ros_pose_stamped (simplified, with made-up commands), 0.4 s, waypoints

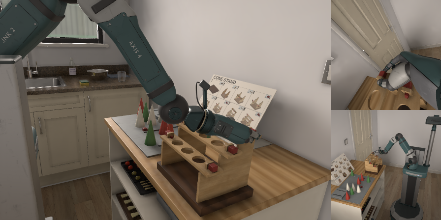R -123 -651 221, 34 -88 -33, -94 -29 -19, 13, tips 16 27 124, 17 66 125, 6 45 63. Base. Camera -582 -183 473, 87 -39 -31, -40 -91 4
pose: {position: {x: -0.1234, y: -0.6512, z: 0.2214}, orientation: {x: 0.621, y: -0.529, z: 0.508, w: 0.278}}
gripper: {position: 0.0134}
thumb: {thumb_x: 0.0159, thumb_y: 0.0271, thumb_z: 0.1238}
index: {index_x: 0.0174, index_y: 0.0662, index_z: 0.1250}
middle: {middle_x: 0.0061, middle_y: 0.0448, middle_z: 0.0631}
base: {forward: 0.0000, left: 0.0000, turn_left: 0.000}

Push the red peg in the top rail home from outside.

pose: {position: {x: -0.1194, y: -0.6512, z: 0.2228}, orientation: {x: 0.621, y: -0.528, z: 0.509, w: 0.277}}
gripper: {position: 0.0003}
thumb: {thumb_x: 0.0180, thumb_y: 0.0483, thumb_z: 0.1177}
index: {index_x: 0.0182, index_y: 0.0456, index_z: 0.1181}
middle: {middle_x: 0.0061, middle_y: 0.0450, middle_z: 0.0632}
base: {forward: 0.0002, left: 0.0000, turn_left: 0.000}
